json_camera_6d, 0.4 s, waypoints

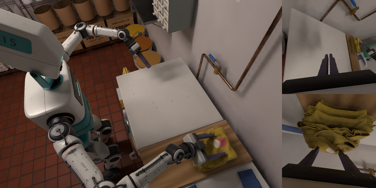R 366 245 806, 88 1 48, -30 -76 57, 84. L 51 -188 1121, 62 75 23, 18 15 -97, 6. Base. Camera 947, -11 -57 -82
{"right": {"position": [0.366, 0.245, 0.806], "rotation": [-0.372, 0.644, 0.668, -0.298, -0.765, 0.572], "gripper": 0.084}, "left": {"position": [0.051, -0.188, 1.121], "rotation": [0.761, -0.647, 0.041, 0.181, 0.151, -0.972], "gripper": 0.006}, "base": [0.000, 0.000, 0.000]}

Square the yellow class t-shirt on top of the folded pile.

{"right": {"position": [0.353, 0.231, 0.787], "rotation": [-0.494, 0.638, 0.591, -0.297, -0.762, 0.575], "gripper": 0.090}, "left": {"position": [0.051, -0.188, 1.121], "rotation": [0.765, -0.642, 0.046, 0.188, 0.155, -0.970], "gripper": 0.008}, "base": [0.000, 0.000, 0.000]}
